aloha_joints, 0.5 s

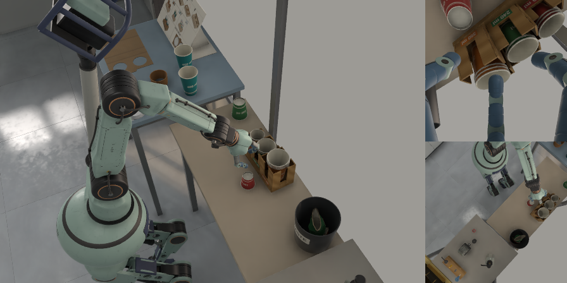R joints -5 1 126 38 12 -73, 464 80 183, 51 19 -84, 59 63 50, 63, tips 0 -57 146, 49 28 147, 5 -3 135. Torso joints 148. Base. Camera 249 -868 1437, 5 63 -77, 99 -15 -6
[-0.093, 0.020, 2.199, 0.656, 0.212, -1.280, 0.45, 0.000, -0.057, 0.146, 0.049, 0.028, 0.147, 0.005, -0.003, 0.135, 0.148, 0.000, 0.000, 0.000]

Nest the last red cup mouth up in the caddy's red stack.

[0.044, 0.077, 2.267, 1.338, 0.364, -2.080, 0.44, 0.000, -0.056, 0.146, 0.049, 0.028, 0.147, 0.005, -0.002, 0.135, 0.148, 0.000, 0.000, 0.000]
